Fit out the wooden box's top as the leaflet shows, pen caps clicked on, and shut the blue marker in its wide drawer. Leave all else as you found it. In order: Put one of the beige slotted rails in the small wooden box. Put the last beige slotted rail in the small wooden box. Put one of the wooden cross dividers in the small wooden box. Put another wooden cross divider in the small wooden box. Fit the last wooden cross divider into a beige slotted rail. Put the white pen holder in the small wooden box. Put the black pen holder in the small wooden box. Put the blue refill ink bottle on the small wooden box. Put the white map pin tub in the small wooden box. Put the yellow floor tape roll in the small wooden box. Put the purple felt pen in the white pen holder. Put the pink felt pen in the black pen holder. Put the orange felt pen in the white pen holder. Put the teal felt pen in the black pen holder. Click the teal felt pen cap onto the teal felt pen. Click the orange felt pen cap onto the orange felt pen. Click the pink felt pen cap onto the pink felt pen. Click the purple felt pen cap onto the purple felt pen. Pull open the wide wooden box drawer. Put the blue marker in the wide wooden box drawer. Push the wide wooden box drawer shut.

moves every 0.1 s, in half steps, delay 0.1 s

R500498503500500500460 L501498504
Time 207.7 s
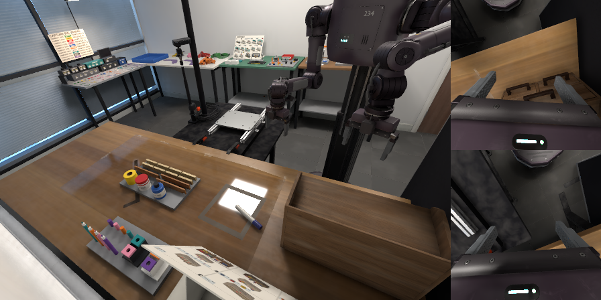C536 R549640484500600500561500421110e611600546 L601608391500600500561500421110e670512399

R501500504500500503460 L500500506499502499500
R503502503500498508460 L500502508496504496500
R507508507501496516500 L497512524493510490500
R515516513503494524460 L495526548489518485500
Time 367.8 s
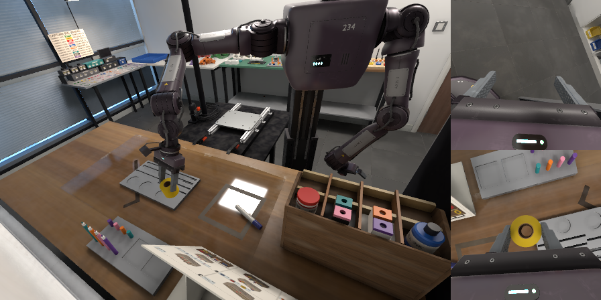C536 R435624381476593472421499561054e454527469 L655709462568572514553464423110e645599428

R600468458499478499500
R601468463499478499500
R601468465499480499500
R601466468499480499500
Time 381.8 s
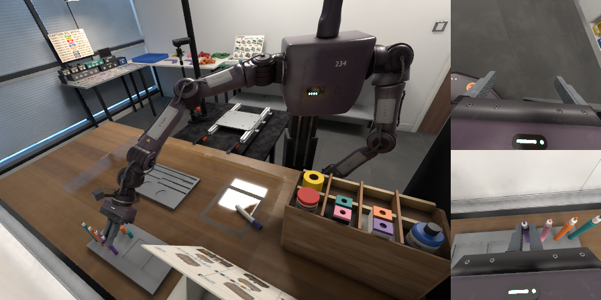C536 R387641341463565433413500548011e457563441 L655736462568572514553464423110e645626428

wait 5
R503494503
hold
hold
R503496503
hold
R503494503
R503484503
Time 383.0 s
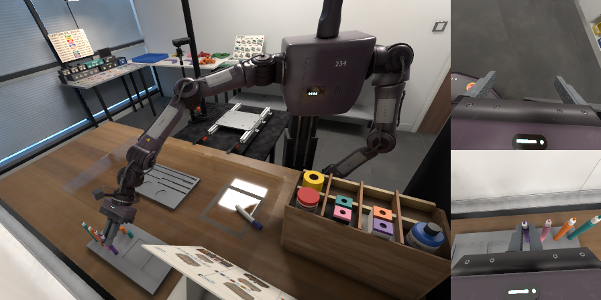C536 R387641341463565433413500548011e456562441 L655736462568572514553464423110e645626428

R503468503
R504440502
R508416500
R531410496504490499500
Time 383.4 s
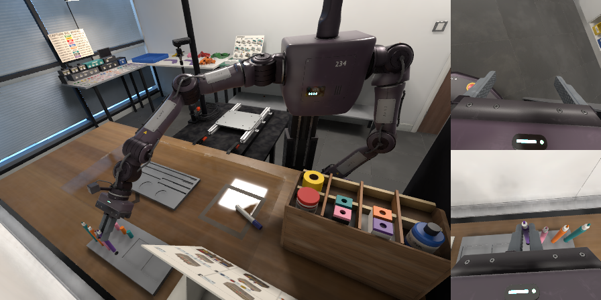C536 R387632341462564433413499549011e455559444 L655736462568572514553464423110e645626428

R557418489511478498500
R582432480511474498500
R599450475511476498500
R606460477510476499500
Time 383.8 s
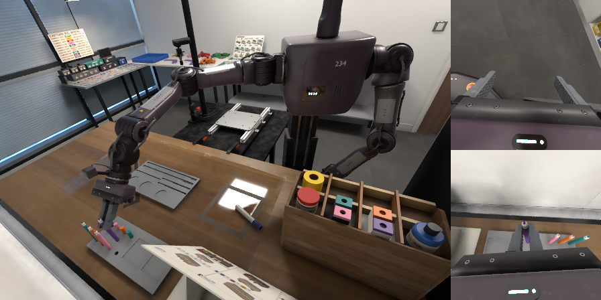C536 R401615338473569433406498535011e454554450 L655736462568572514553464423110e644626428

R609464477509476498500
R610466479507478496500
R611470480506480497500e502486490 Le497500497
R611472483504480499500
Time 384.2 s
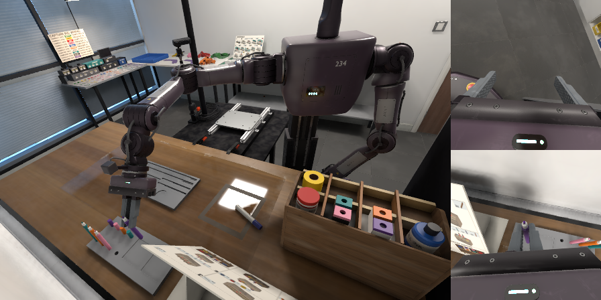C536 R424608332486574434402497518011e454552451 L655736462568572514553464423110e645626428

R611472483504478499500
R613474484506478497500
R613474484503480497500
R613474484503482497500
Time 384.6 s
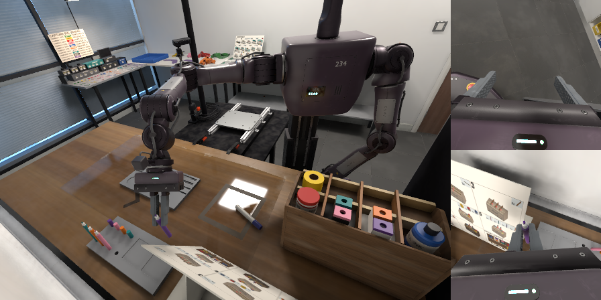C536 R445603329495576435400498504011e454550449 L655736462568572514553464423110e644626428

R611476486503480497500
R613474487501480499500e509484468
R612476490500480497500e509484471
R612476490500482497500e512482465
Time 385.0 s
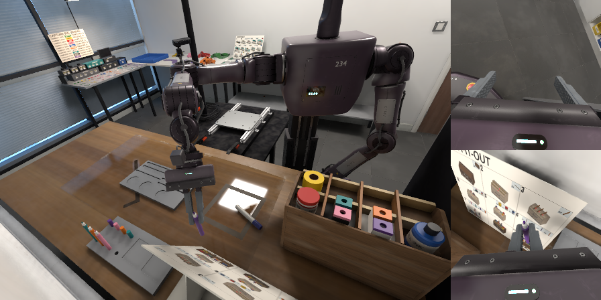C536 R473597325507577436401499488011e456547444 L655736462568572514553464423110e644626428

R612476490499482499500
R612476490499480499500
R611478491499480499500
R612478493497482497500
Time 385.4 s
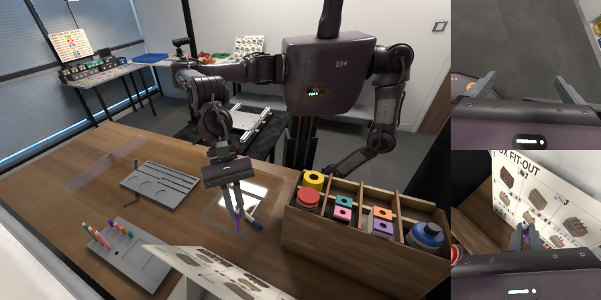C536 R494593323516577438403501475011e458544436 L655736462568572514553464423110e644626428

R614478494497482497500
R615480496497480497500
R614478494497480497500e528482453
R612478496497482497500e531482453
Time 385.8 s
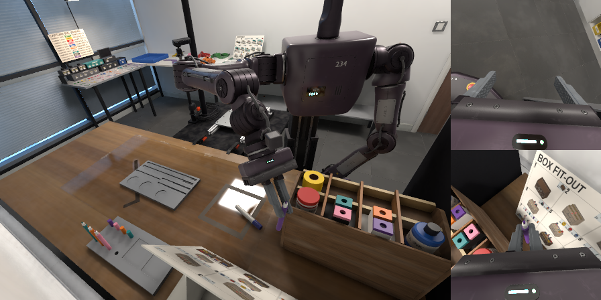C536 R522589321528575440408502460011e463542427 L655736462568572514553464423110e644626428

R613478497494482497500e534484454
R613480500494480497500
R613478500493480495500
R613480500493480495500
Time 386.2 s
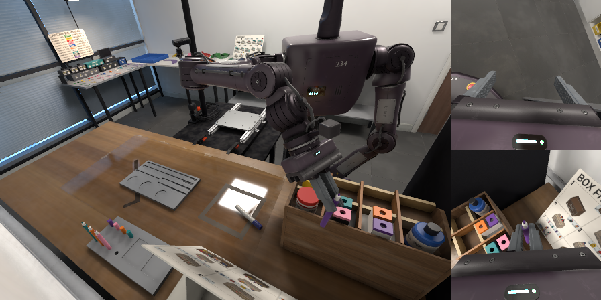C536 R547584320538572442415502447011e470538417 L655736462568572514553464423110e644626428

R612480501492480497500
R605482502490478495500
R592486506490478495500e533498471
R558494507492484497500e516500485
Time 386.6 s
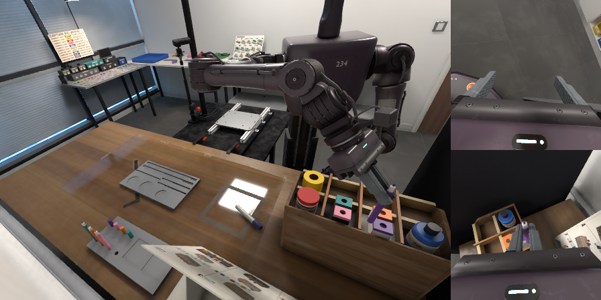C536 R571581320550567445425501434011e479537407 L655736462568572514553464423110e644626428

R527496506492490497500e506502495
R507498505496494498500e499508499
Re499506499
R500500503
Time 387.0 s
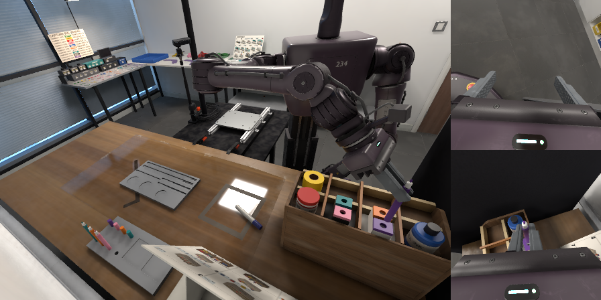C536 R576580320554564446430499429011e481537405 L655736462568572514553464423110e644626428

hold
hold
hold
R500498503
R500500503
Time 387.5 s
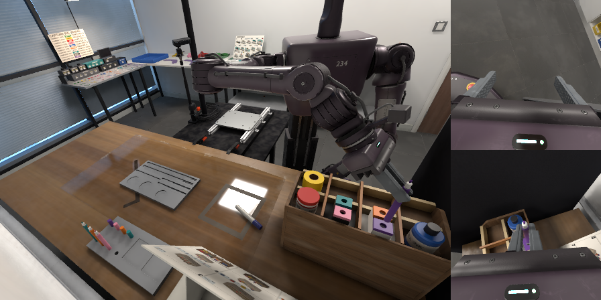C536 R576580320554564446430499429011e481538405 L655736462568572514553464423110e644625428

hold
R500500503
R500498503
hold
R500498503499500496500
R497500506496500493500
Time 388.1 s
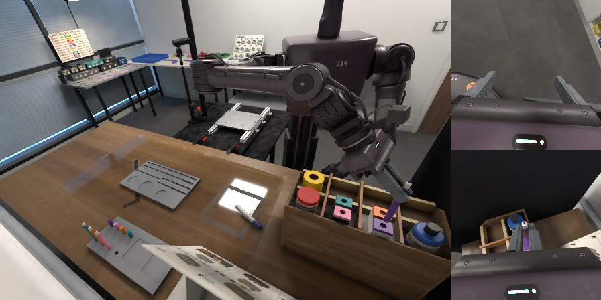C536 R576580320555564446430500429011e481538405 L655736462568572514553464423110e644625428

R493502507492500485500
R488504508487500477500
R487510509487500477500
R490514509491500484500
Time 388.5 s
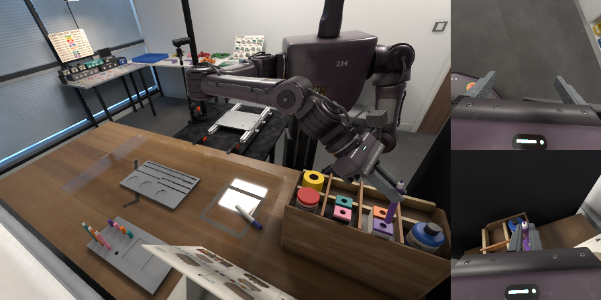C536 R574582321562553442430504429011e475543410 L655736462568572514553464423110e644625428

R497512506495500491500
R503506503
hold
hold
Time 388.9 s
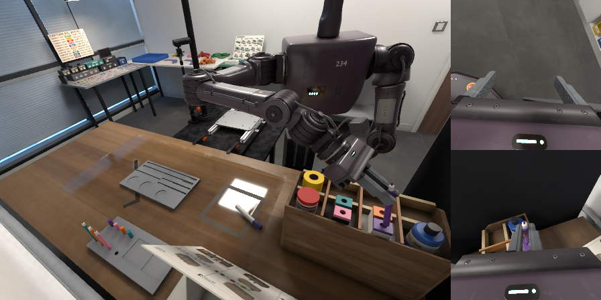C536 R573584322565547440430506429011e471548413 L655736462568572514553464423110e644625428

hold
R500500503
R501504501499498501500
R500506503
R498504504
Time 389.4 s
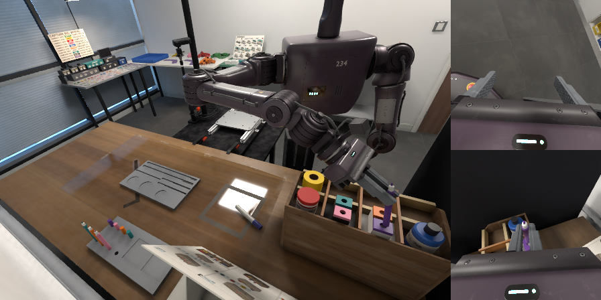C536 R573584322565547440431505428011e471549413 L655736462568572514553464423110e644625428

R497502506
R495500507
R498500504503500503500
R506502500504500507500
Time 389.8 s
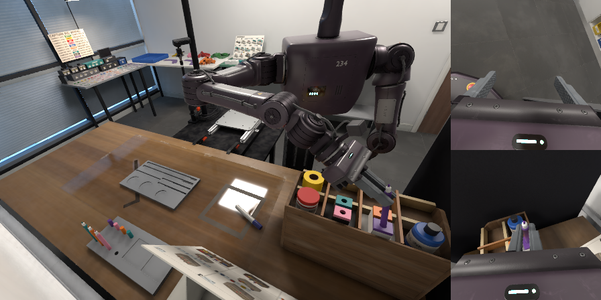C536 R572585323565547441431505428011e470549414 L655736462568572514553464423110e644625428

R510502496507500510500
R510502496507500510500
R511500498505500512500
R510502499505500512500
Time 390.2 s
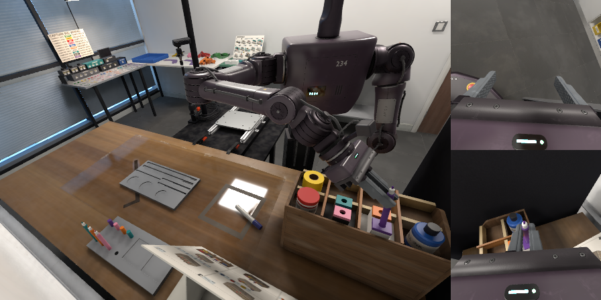C536 R574586322562554443431503428011e473546411 L655736462568572514553464423110e644625428

R509502498505500509500
R509504498505500509500
R509504498507502510500
R508502500505502509500
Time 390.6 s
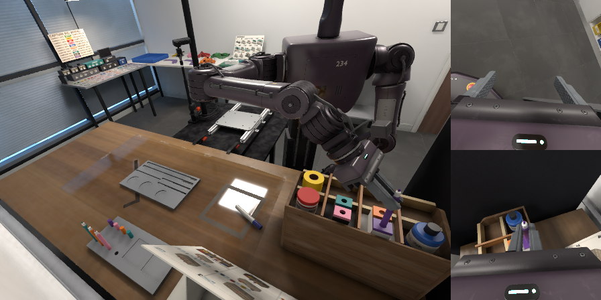C536 R575587321558561445431501428011e477543407 L655736462568572514553464423110e644625428

R504506502503500506500
R501508501
R500510503
R500510503
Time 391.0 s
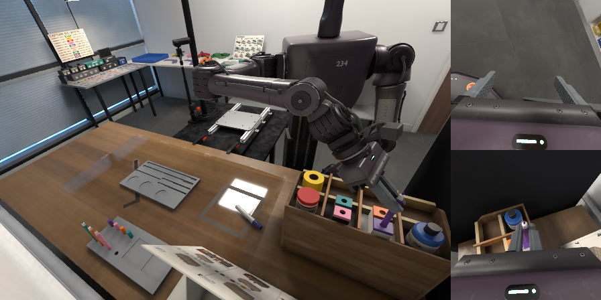C536 R576589320554565447430500429011e480542405 L655736462568572514553464423110e644625428

R500510503
R503508503
R503508503e500500500
R500510503e501500499
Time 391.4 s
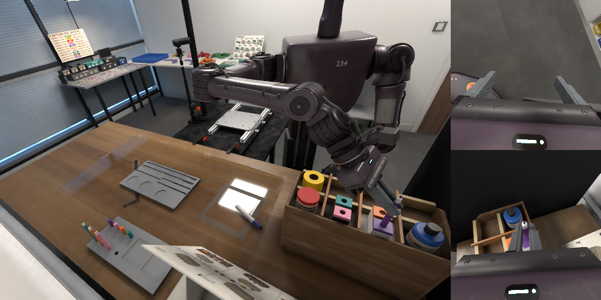C536 R576591320554565447430500429011e480543405 L655736462568572514553464423110e644625428

R500510503e501502499
R500510503
R501508501
hold
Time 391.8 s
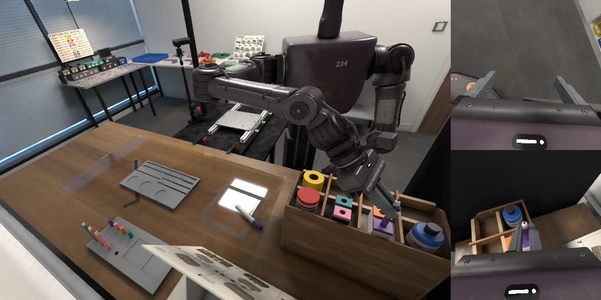C536 R576593320555565447430500429011e480543405 L655736462568572514553464423110e644626428

hold
hold
R501498504500500500513
hold
hold
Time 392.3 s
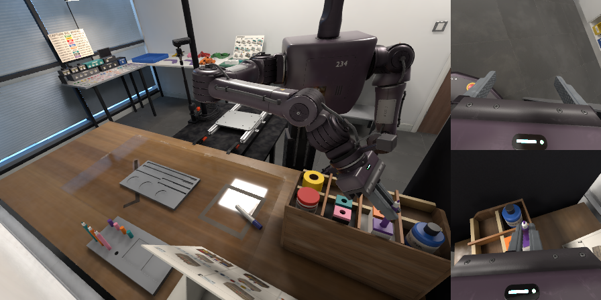C536 R576594320555565447430500428011e480544405 L655736462568572514553464423110e644626428

hold
hold
hold
R497496506
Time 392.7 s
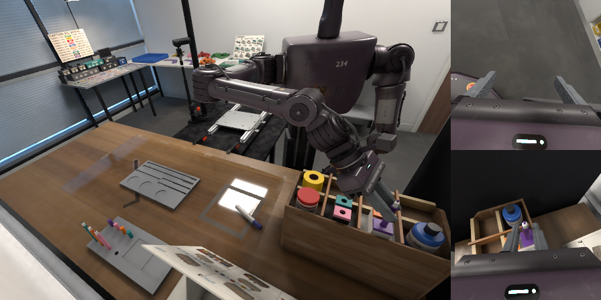C536 R576594320555565447430500428024e480544405 L655736462568572514553464423110e644626428

R489488512
R478472523
R464456538500502500500
R444456542504508502504
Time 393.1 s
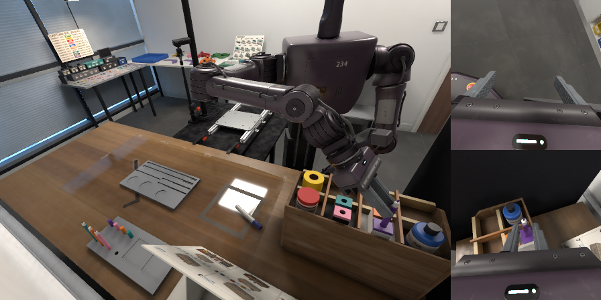C536 R574591323554565447430500429024e477543407 L655736462568572514553464423110e644626428

R419470536511518503500
R404494525515524505500
R396514513514524506500
R395526506512524505500e472502541
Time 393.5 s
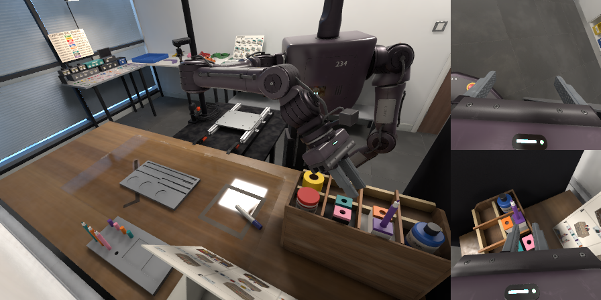C536 R557585330547569445422503438026e469540418 L655736463568572514553464423110e644626428

R396532505512526505500
R398532503510526505500
R398534503508524506500
R398536506508524506500
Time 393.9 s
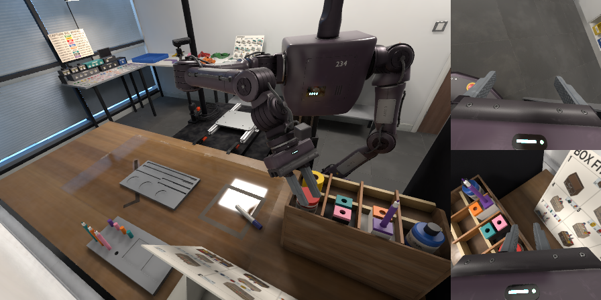C536 R533592330533575444411505454028e463542427 L655736462568572514553464423110e644626428

R398536506507524505500
R398536506504524504500
R399534508504526504500
R400532509504526504500e488508532
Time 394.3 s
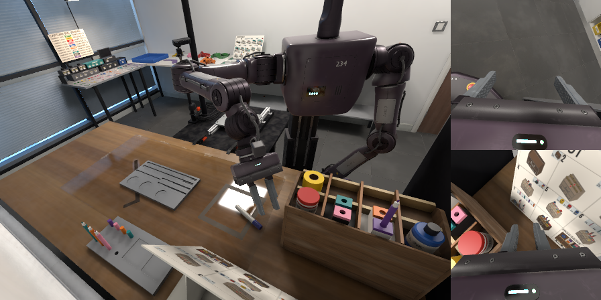C536 R510600331521579442404504471028e458546435 L655736462568572514553464423110e644626428

R400532512504524504500e490506531
R400530515503524506500
R400530515501526504500
R399528516501526504500
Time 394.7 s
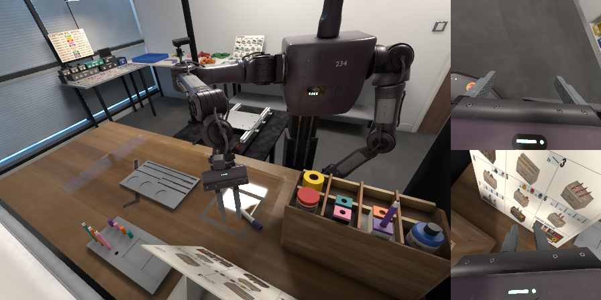C536 R490607333509581442401502487028e456548443 L655736462568572514553464423110e644626428

R399526519498524504500
R399526519498524504500
R398524522498524504500
R400522523497526506500
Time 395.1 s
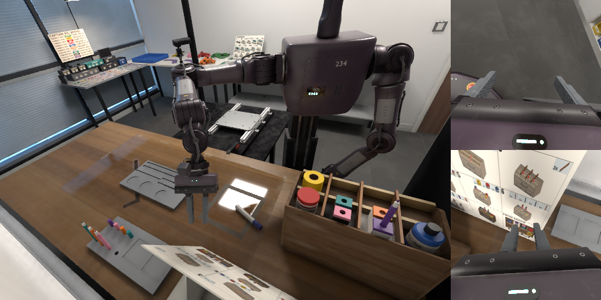C536 R464615337494581442400499509028e454551450 L655736462568572514553464423110e644626428

R400520526496526504500
R400518526494524505500
R398518527494524505500
R399518529493526504500
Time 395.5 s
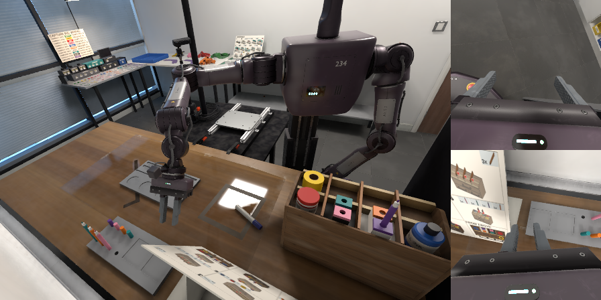C536 R444619341482580442403497526028e453554456 L655736462568572514553464423110e644626428

R401516530493526504500
R399516532491524505500
R399516529490524507500
R399516529488524505500
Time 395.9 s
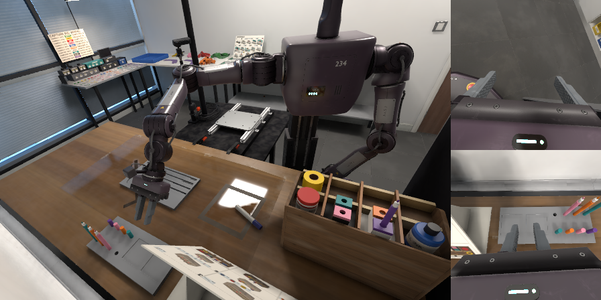C536 R418624348467575443411496546028e453555460 L655736462568572514553464423110e644626428

R400516526487526504500
R404520519488524505500
R415524507487522506500e502502460 Le497500497
R436524498488518505500
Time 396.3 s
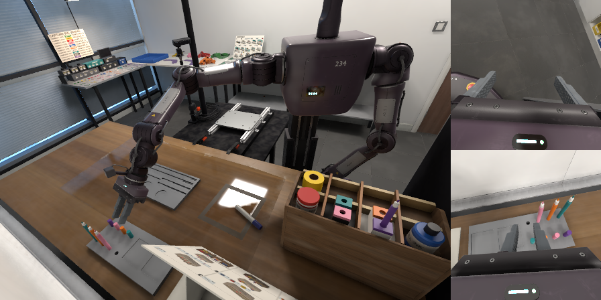C536 R395629353454569444421498562028e453556459 L655736462568572514553464423110e644625428

R462514491490512504500
R486512494
R497502497499502501500
R503496500
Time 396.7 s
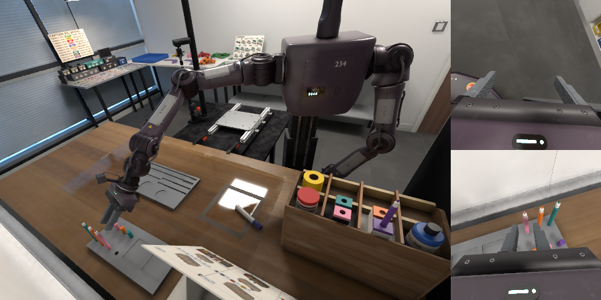C536 R384634352447564445428500569028e454557452 L655736462568572514553464423110e644626427

hold
hold
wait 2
R504496502
R506496500
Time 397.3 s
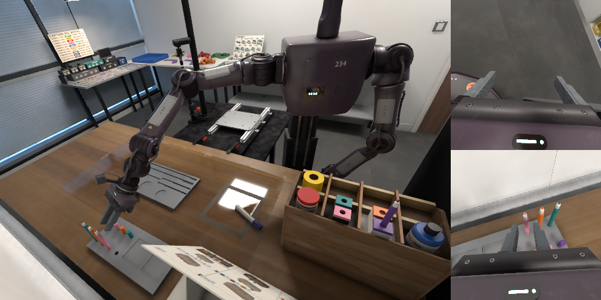C536 R384634351447564445428500569028e454557451 L655736462568572514553464423110e644626427

hold
hold
hold
R499502499
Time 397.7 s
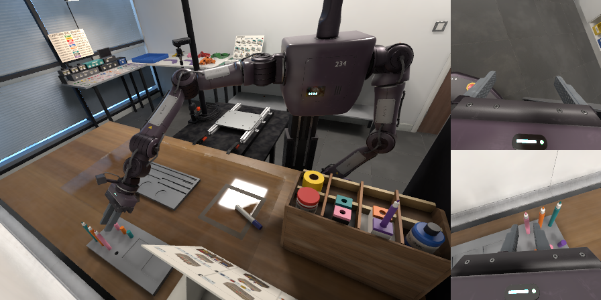C536 R385634351447564445428500569028e454557451 L655736462568572514553464423110e644626427

R492510494
R485518487
R483522481
R483520481
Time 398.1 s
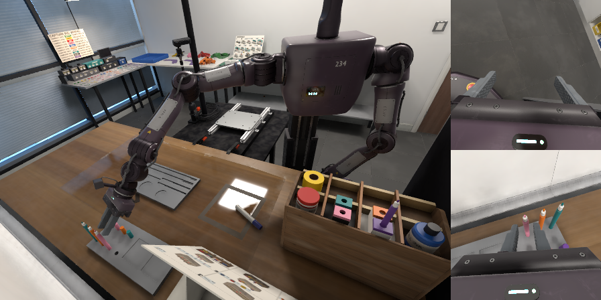C536 R382637349447564445428500569028e455558446 L655736462568572514553464423110e644626427

R488516487
R493508493
R496502498
hold
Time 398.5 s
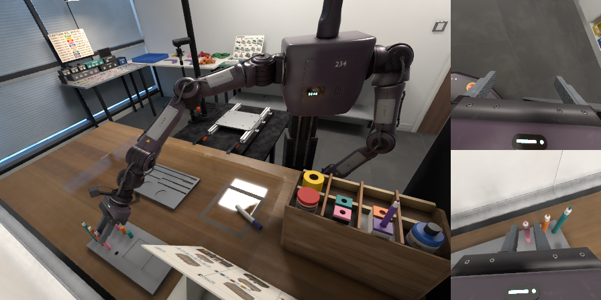C536 R379641345447564445428500569028e457561439 L655736462568572514553464423110e644626427

hold
R504496502500500500472
hold
hold
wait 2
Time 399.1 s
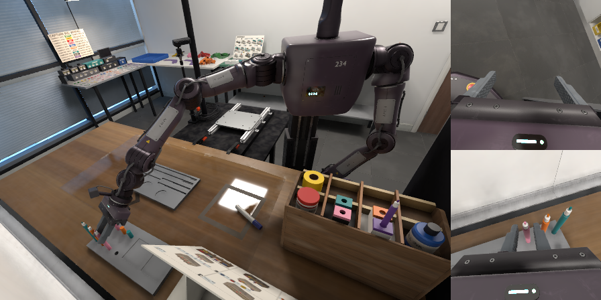C536 R379641345447564445428500569027e457561438 L655736462568572514553464423110e644626427

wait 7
R503496503
hold
hold
R503484503
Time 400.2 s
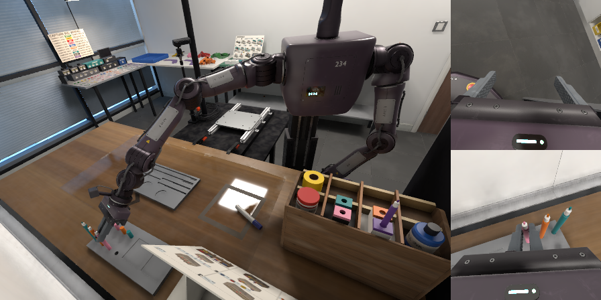C536 R379641345447564445428500569011e457561438 L655736462568572514553464423110e644626427

R503468503
R503442503
R507420502
R526414498501494499500
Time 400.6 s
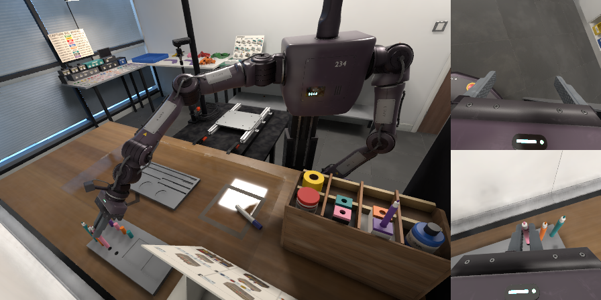C536 R379632345447564445428500570011e456559441 L655736462568572514553464423110e644626427

R550418493503488497500
R574430487503486497500
R592448482504486499500
R599458481504486499500
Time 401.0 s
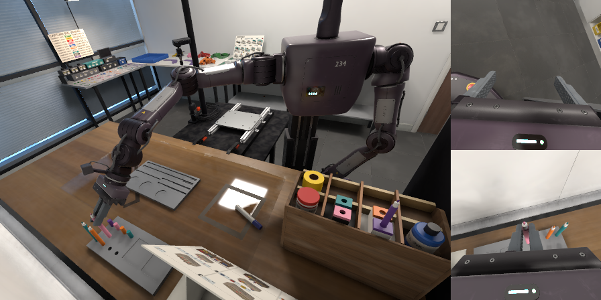C536 R391616343452566442422500563011e454553451 L655736462568572514553464423110e644626427

R603464483503486497500
R604468484503488497500
R604470484501488499500
R606470486501488499500
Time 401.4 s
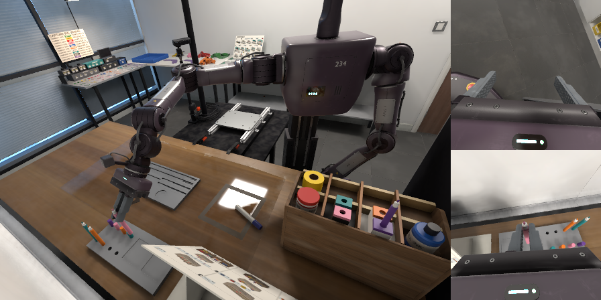C536 R413608339459568439417499555011e453553456 L655736462568572514553464423110e644626427

R607472487501488499500
R607472487501488499500
R606472486501488499500e502488482
R607474487501488499500e502484479 Le506500503
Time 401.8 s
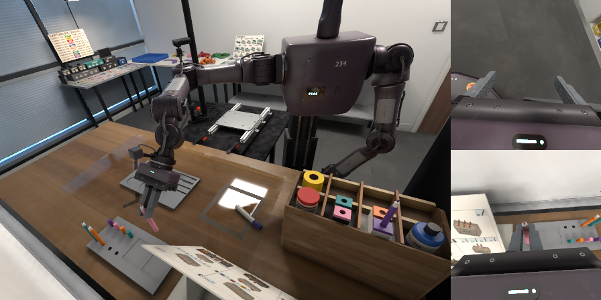C536 R436602336465569436412499547011e453552456 L655736462568572514553464423110e644626427

R607474490501488499500e504484475
R607476490500488500500
R607476490500488500500
R605476491499490499500
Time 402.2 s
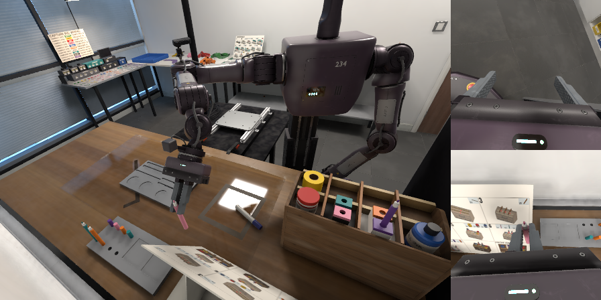C536 R459597333471569433408499539011e454549451 L655736462568572514553464423110e645626428

R607476493499490499500
R608478494500488500500
R608476494500488500500e517474450
R608476494500490500500e521470446
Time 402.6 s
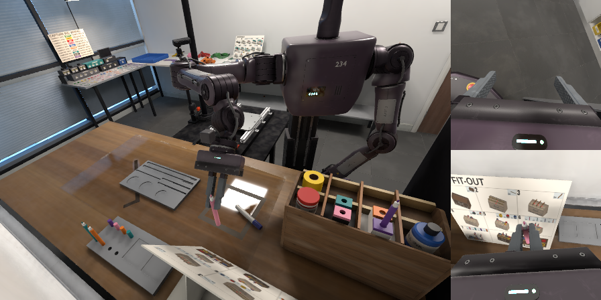C536 R482593331477569431405500531011e456546442 L655736462568572514553464423110e645626428

R606476495500490500500e527470440
R606480495500488500500e530470443
R608478497499488499500
R606478498497488500500
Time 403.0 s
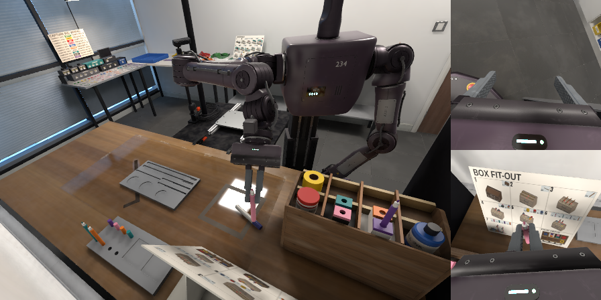C536 R506588330483568429403500523011e462539430 L655736462568572514553464423110e645626428

R608480500499488501500
R608480500499488501500
R609480498497488500500e558458448
R609480501497488500500e563448454
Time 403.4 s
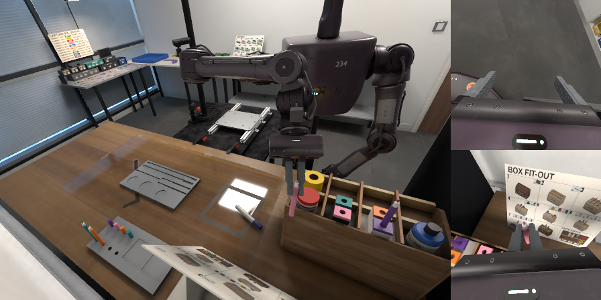C536 R529584329490567427401500514011e471533417 L655736462568572514553464423110e645626428

R606480504497488500500e567448461
R599484505497486500500e564456469
R586486506496486501500e552472474
R559492506496488501500e531488483
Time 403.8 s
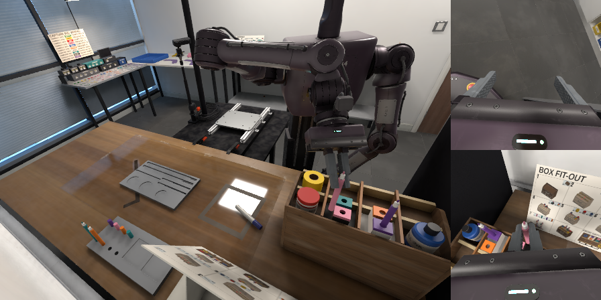C536 R552580329496566425400500505011e485522409 L655736462568572514553464423110e645626428

R531498504497490500500
R510500505
R501500504
hold
